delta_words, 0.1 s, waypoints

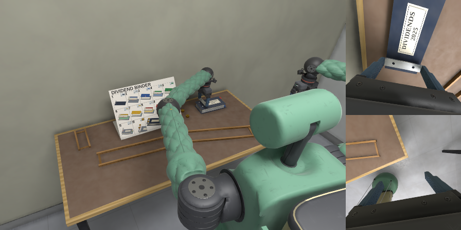R 699 708 1051, 0 100 0, 96 0 28, 110. L 232 924 1355, 0 100 0, 39 0 -92, 96. Base. Camera 996, 1 61 79, 100 -2 0

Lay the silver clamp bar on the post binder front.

R left 1 tipaway 0 L left 16 down 8 near 6 tipaway 0 close 6 B500499500
